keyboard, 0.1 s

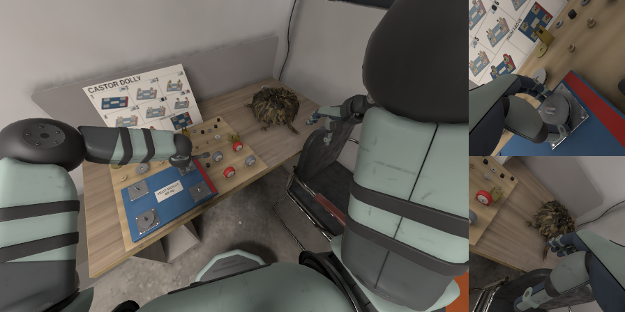R 263 344 361, 0 100 0, -22 0 97, 81, tips 13 -10 103, 18 89 104, 3 90 105, -11 90 102. L -209 552 379, 0 100 0, 55 0 -84, 45, tips 13 -10 105, 20 -67 106, 5 -68 105, -9 -36 47. Base. Camera 595, 0 79 61, 100 0 0

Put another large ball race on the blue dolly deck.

L> x15 thumb 1 5 1 index 0 -3 0 middle 0 -3 1
